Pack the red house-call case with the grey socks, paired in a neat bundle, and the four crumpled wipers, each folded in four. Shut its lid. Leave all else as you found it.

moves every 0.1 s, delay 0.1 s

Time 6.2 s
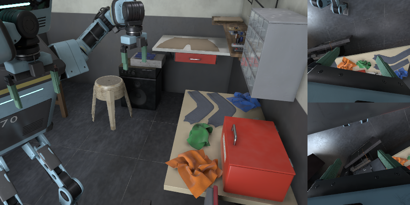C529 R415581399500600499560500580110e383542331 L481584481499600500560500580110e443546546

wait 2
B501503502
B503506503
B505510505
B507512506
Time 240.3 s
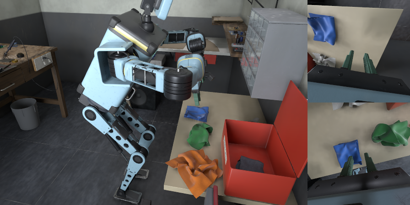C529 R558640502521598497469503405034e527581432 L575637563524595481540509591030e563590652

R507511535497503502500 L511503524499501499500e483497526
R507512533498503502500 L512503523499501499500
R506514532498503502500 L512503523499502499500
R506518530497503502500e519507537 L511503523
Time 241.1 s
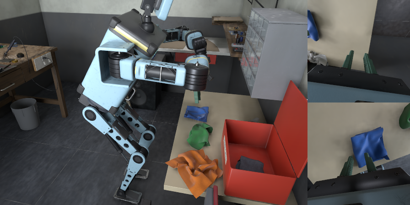C529 R564653527514598487461493408034e543588460 L584640582526594477543510590030e550590669

R500502502500500500500 L501500502
hold
hold
R501507500
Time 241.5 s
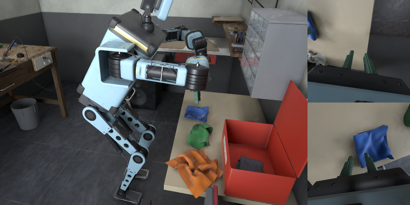C529 R564655528514598486461493408034e543588461 L584640583526594477543510590030e550590670

R502514500
R502522500
R502525500
R501522500
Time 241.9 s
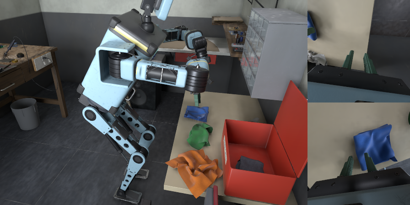C529 R564662528514598486461493408034e543593462 L584640583526594477543510590030e550590670

R501515500
R500508500
hold
hold
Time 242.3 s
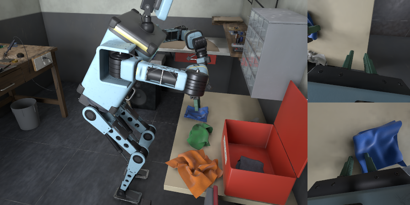C529 R565666528514598486461493408034e543595462 L584640583526594477543510590030e550590670

R500503499500500500466
hold
hold
hold
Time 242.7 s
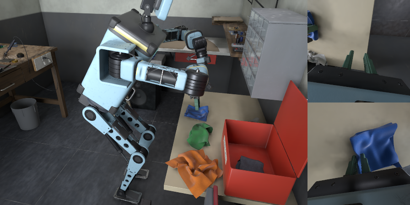C529 R565666528515598486461493408005e543595462 L584640583526594477543510590030e550590670

hold
R500504499
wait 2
R499495496501500500500
R498484493502499500500
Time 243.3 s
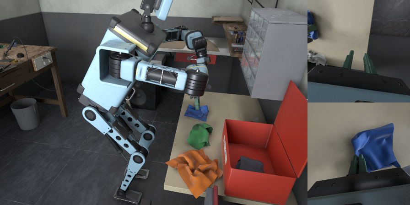C529 R565666528514598487462493408003e543595462 L584640583526594477543510590030e550590670

R498472490503499499500e495482481
R498464488504498499500e493477478
R497462484505497499500
R496464480505497499500
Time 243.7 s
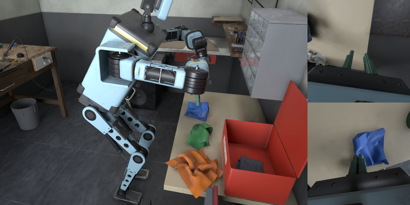C529 R564653524516598492464499407003e540586452 L584640583526594477543510590030e550589670

R496466478505497498500
R498465477505497498500
R499467475505497498500
R501470473504497498500
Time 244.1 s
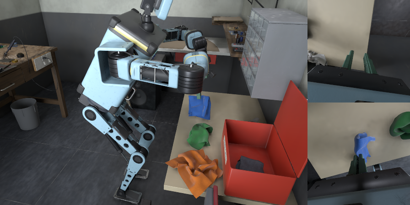C529 R562638514519598501468507405003e531580438 L584640583526594477543510590030e550589670

R502471471504497498500e475487472
R503471470504497499500e473487472
R503472470504498499500
R503473472504498498500
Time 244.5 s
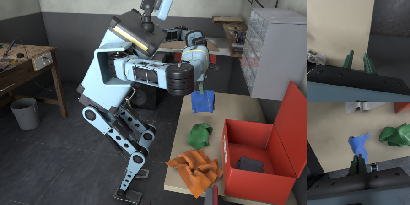C529 R563626501521597508473514405003e519575425 L584640583526594477543510590030e550590670

R503479477503498498500
R502485484502498499500
R501492492
hold
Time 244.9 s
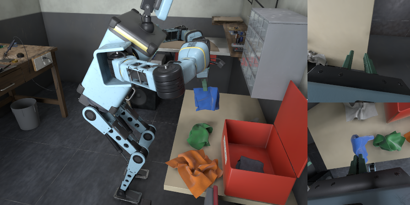C529 R564617493523596512476518405003e513574420 L584640583526594477543510590030e550590670

R501500500
hold
hold
hold
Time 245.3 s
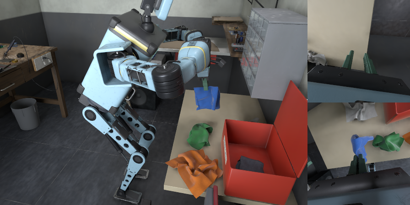C529 R564617493523596512476518405003e513574420 L584640583526594477543510590030e550590670

hold
hold
hold
hold
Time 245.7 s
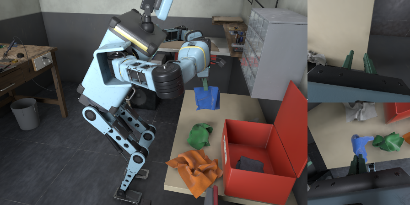C529 R564617493523596512476518405003e513574420 L584640583526594477543510590030e550590670

hold
hold
hold
hold
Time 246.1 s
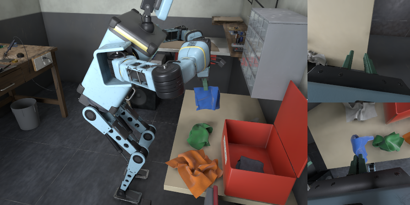C529 R564617493523596512476518405003e513574420 L584640583526594477543510590030e550590670

hold
hold
hold
hold
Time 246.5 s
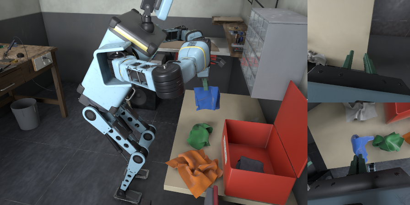C529 R564617493523596512476518405003e513574420 L584640583526594477543510590030e550590670

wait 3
R500497492
R501494484
R501490475
R502487470499499499500
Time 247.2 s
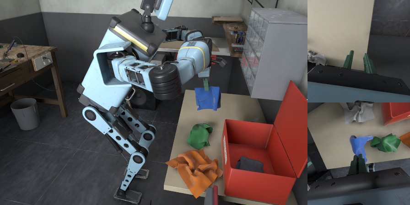C529 R564615486523596512476518405003e508574417 L584640583526594477543510590030e550590670

R502486468498499499500
R502487467498499500500e480494490
R502487467e480496490
R502486467499499499500
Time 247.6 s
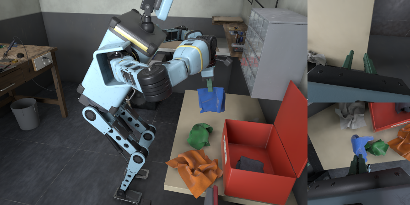C529 R565609472524597511477516404003e500573413 L584640583526594477543510590030e550590670

R502487467498499499500
R503488467
R507490467498500500500
R511493468498500499500
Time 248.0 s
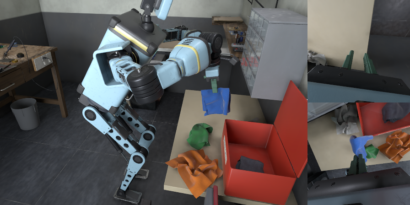C529 R566604458524597509478514403003e494573410 L584640583526594477543510590030e550589670

R514496468498500499500
R515497469498499499500
R516497468498499499500
R516497468498500499500
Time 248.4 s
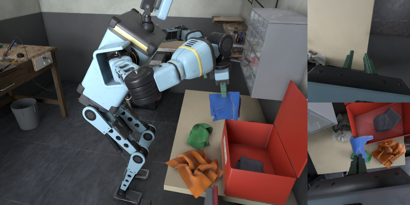C529 R572602444525597507479512403003e493574409 L584640583526594477543510590030e550589670

R516497468498500499500e501497501
R516497469497500499500
R517498470
R519500471498500499500 L500500500
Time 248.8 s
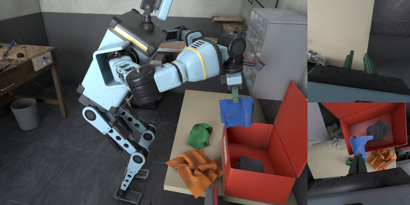C529 R579601430526596504479509403003e495573410 L584640583526594477543510590030e550590670

R522503474497500500500
R525506477496500500500
R527508479496501500500
R526511482497501500500
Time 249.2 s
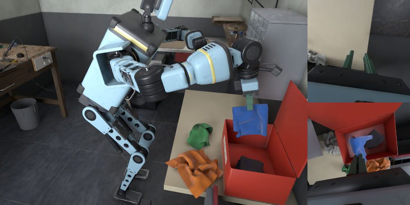C529 R589603420525597500479505402003e502573414 L584640583526594477543510590030e550590670

R520520489497500501500
R513529497497500501500
R509533501498500501500
R507534503499500501500
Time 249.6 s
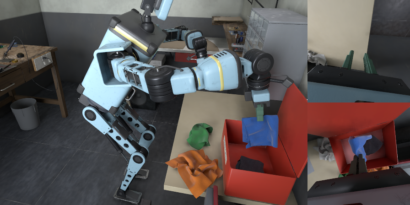C529 R596614417524597496479501402003e508576416 L584640583526594477543510590030e550590670

R505535504e501510500
R502534505
R500526504
R500518503
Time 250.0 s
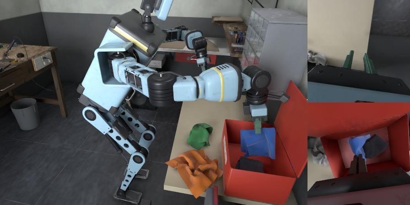C529 R597628419523597496479501402003e508581416 L584640583526594477543510590030e550590670

R501509501
R500503500
hold
hold
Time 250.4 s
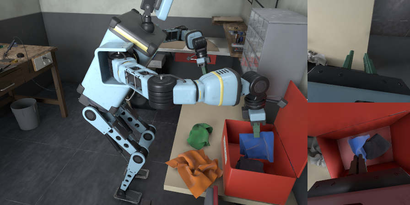C529 R597630419523597496479501402003e508582416 L584640583526594477543510590030e550590670

hold
R500500500499500500500
hold
hold
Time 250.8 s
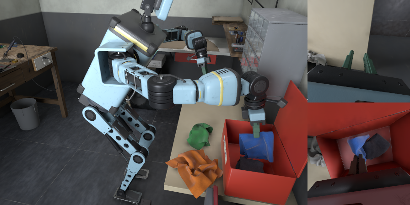C529 R597630419523597495478500402003e508582416 L584640583526594477543510590030e550590670

hold
hold
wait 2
R499505500501500500500
R498511500
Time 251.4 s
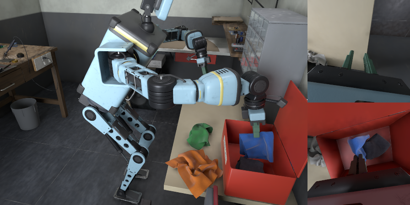C529 R597630419523597495478500402003e508582416 L584640583526594477543510590030e550590670

R497517499501500501500
R497520500502500501500
R499520507504499500500
R502517514507499499500
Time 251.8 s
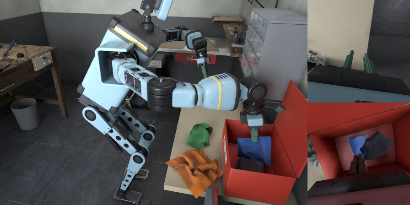C529 R596638419522597498478503402003e507586416 L584640583526594477543510590030e550590670

R504514518508499499500
R504514518509499498500
R503514517509499498500
R503514515509499498500
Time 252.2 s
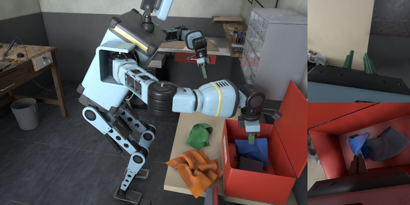C529 R598644427524596510480515403003e508590416 L584640583526594477543510590030e550590670

R503514514509499498500
R503514514509499498500
R503514514508499498500
R503515514508499499500
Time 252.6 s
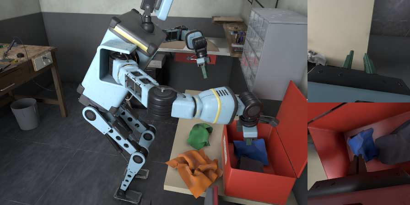C529 R599650433527594522482527406003e508594417 L584640583526594477543510590030e550590670

R503515514509499499500
R503516513509499498500
R502517512509499498500
R502516511508499498500
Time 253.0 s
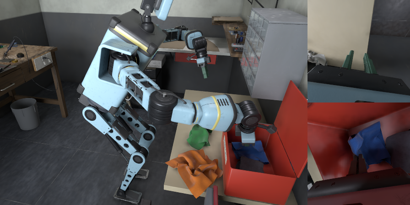C529 R600657439528590534484540410003e508600418 L584640583526594477543510590030e550590670

R502513509507499499500
R502509506505500499500
R501505503
hold
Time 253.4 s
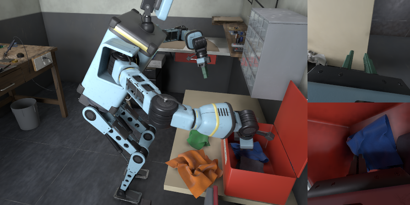C529 R601662442530586542486548413003e509603419 L584640583526594477543510590030e550590670

hold
R499500500
hold
hold
R500499500500500500517
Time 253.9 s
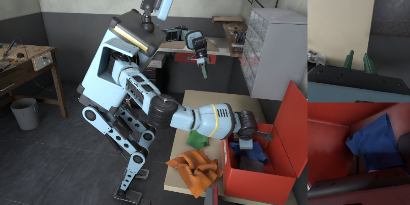C529 R601662442530586542486548413003e509603419 L584640583526594477543510590030e550590670

R500498499
R500497499
R500497499
R500498499
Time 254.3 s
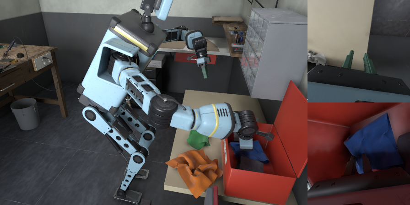C529 R601661442530586542485548413020e509603419 L584640583526594477543510590030e550590670

hold
hold
hold
R500492498499500500500
R499484496498500501500
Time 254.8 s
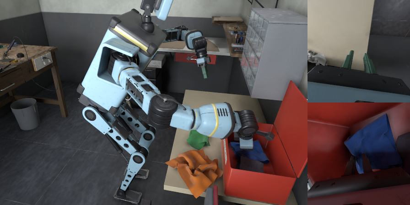C529 R601661442530586542485548413020e508602419 L584640583526594477543510590030e550590670

R498476492496500501500
R497474488495500501500e498481495
R496471484493501500500
R495472482493501500500
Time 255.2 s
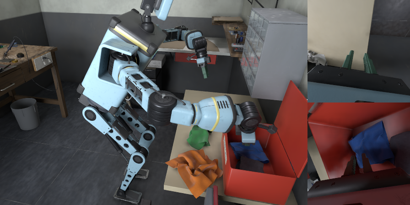C529 R600650437529589536485542410020e507595416 L584640583526594477543510590030e550590670

R495473482493501501500
R495473481492501501500
R493472483492501501500
R491472485492501501500
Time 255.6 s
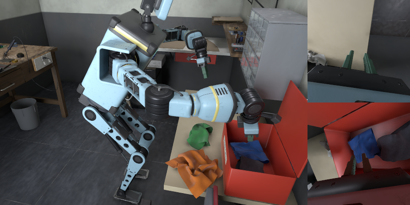C529 R597638429529592525483531406020e504589414 L584640583526594477543510590030e550590670

R489472486492501500500
R489473487492501500500
R491478489493501501500
R494486494496501501500
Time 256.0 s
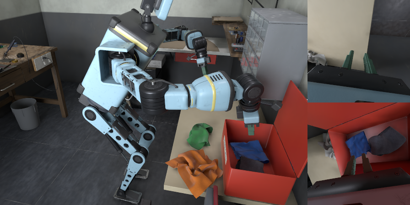C529 R593626423529595514481520404020e501583412 L584640583526594477543510590030e550590670

R497493497498500500500
hold
hold
R500500500
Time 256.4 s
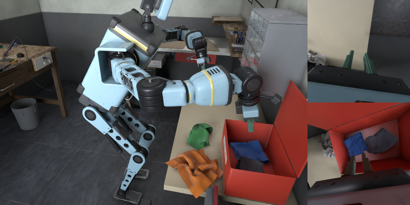C529 R592624422529595511481517403020e500582412 L584640583526594477543510590030e550590670

R498500501500500500508 L500500499500501500497
R491499503499497500500 L502501493500500499500
R482497506497493500500 L503503486
R473496509495489499500 L505505479500499499500
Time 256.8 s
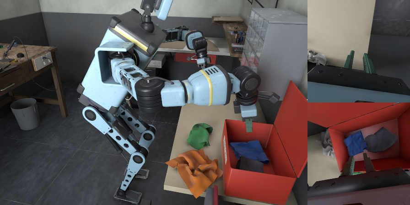C529 R588623424528595511485515402028e497582410 L585640580527594477543509590027e552590667

R466495511494487499500 L506506474500499498500
R464496512495487499500 L507507472499499498500e519503476
R467497513495486499500 L507507472499499498500
R474500512495485500500 L507506472500499498500
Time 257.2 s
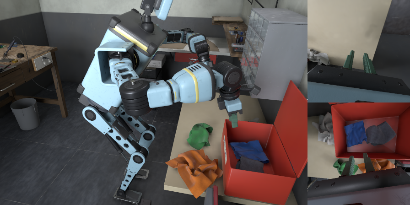C529 R573622429528596508505507400028e485582406 L588643568530593477542509590027e560592657

R481504511495485500500 L507506472500499498500
R484506510495485500500 L508507472499499498500
R485506510495486500500 L507507472499499498500
R484505510495486501500 L507506471500499497500
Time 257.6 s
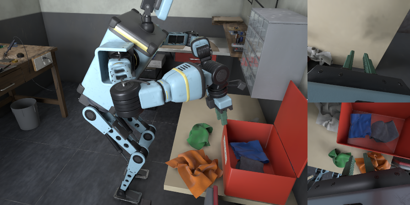C529 R566623434527596506527499404028e480583405 L591646556533592477541508591027e566595646

R484506510495486501500 L508506472e512501471
R485506510495485500500 L509506472500499498500
R485505510495485500500 L510504473499499498500
R485505510495486500500 L510504473499500498500
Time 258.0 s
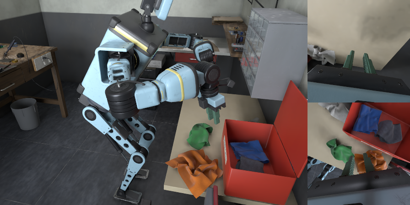C529 R559626438525597504547492412028e476583404 L594649544536591478540507592027e571596633

R485505510496486500500e490497498 L511504473
R488506510496486499500 L510505472500499498500
R492506510496485499500 L510505472500499498500
R494507510496485500500 L511505473
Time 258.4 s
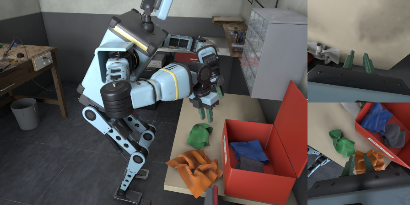C529 R554628442525597503565485425028e473583404 L599651532538590478539506592027e573598621

R496506510496485500500 L511505474500500498500
R496506510496485500500 L510505473
R495507510497486499500 L510505472499499498500e501500472
R495507510497486499500 L511505473
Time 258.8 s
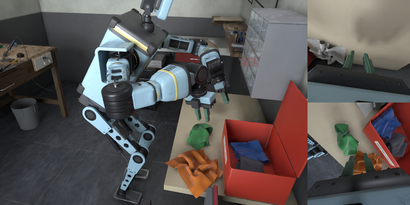C529 R552631447525597503580481442028e474584404 L603653520540589478539505592027e574600609

R495506510496485500500 L511506473
R496506510496485500500 L512508474500499500500
R496506509496486499500 L512508475
R496505507497489499500 L509506480499499499500
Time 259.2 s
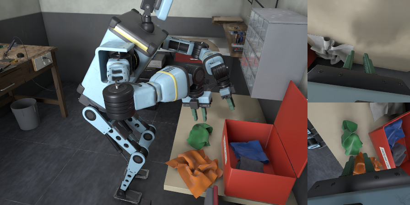C529 R550634451525597503590478462028e474585404 L609656509541589478537505593027e572601596

R497504505498492500500 L505504486
hold
R500500501500499500500 L501501498
hold
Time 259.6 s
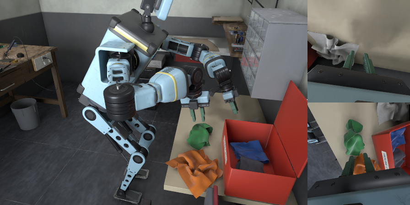C529 R550635452525597503592477469028e475585404 L610657505542588478537506593027e571602593

L500500500
R500500500 L500501500
L502505498502501500500
L504511495505502500500
L506517491507503499500
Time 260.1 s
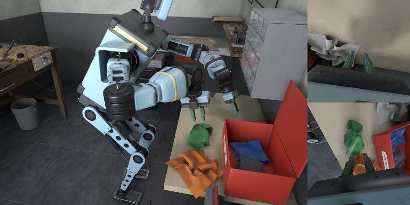C529 R550635452525597503592477469028e475585404 L611660504541589480538503592027e571603590

L508520490508504499500
L507517491507504499500
L505512494505503499500
hold
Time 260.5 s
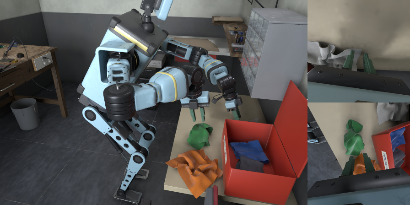C529 R550635452525597503592477469028e475585404 L614666500542590487543493590027e567604580

L500503500
hold
hold
L500503501501500500473
hold
